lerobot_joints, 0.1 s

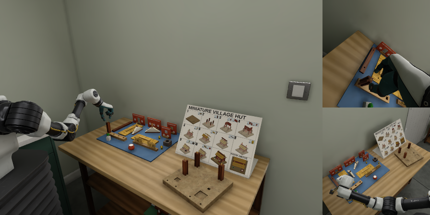R joints 52 -9 64 -27 -82 31, 676 -204 139, 0 0 -100, 87 -50 0, 18, tips 15 23 125, 15 70 126, 6 43 74, -10 40 66, -22 39 60. Torso joints 323. Base. Camera -583 -764 665, 93 13 -33, 12 -99 -5
{"j1.pos": 52.3, "j2.pos": -9.1, "j3.pos": 64.3, "j4.pos": -26.7, "j5.pos": -82.1, "j6.pos": 31.4, "grip.pos": 19, "thumb_x.pos": 14.8, "thumb_y.pos": 23.3, "thumb_z.pos": 124.5, "index_x.pos": 15.4, "index_y.pos": 70.5, "index_z.pos": 125.5, "middle_x.pos": 6.2, "middle_y.pos": 43.0, "middle_z.pos": 74.4, "ring_x.pos": -10.1, "ring_y.pos": 40.4, "ring_z.pos": 66.0, "little_x.pos": -21.6, "little_y.pos": 38.8, "little_z.pos": 59.7, "t1.pos": 322.6, "forward.pos": 0.0, "left.pos": 0.0, "turn_left.pos": 0.0}

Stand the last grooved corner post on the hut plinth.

{"j1.pos": 51.8, "j2.pos": -9.0, "j3.pos": 64.1, "j4.pos": -26.7, "j5.pos": -81.4, "j6.pos": 31.7, "grip.pos": 19, "thumb_x.pos": 14.9, "thumb_y.pos": 22.5, "thumb_z.pos": 124.6, "index_x.pos": 15.3, "index_y.pos": 71.0, "index_z.pos": 125.5, "middle_x.pos": 6.1, "middle_y.pos": 43.0, "middle_z.pos": 74.0, "ring_x.pos": -10.1, "ring_y.pos": 40.2, "ring_z.pos": 65.6, "little_x.pos": -21.1, "little_y.pos": 38.8, "little_z.pos": 59.2, "t1.pos": 322.6, "forward.pos": 0.1, "left.pos": 0.1, "turn_left.pos": 0.0}
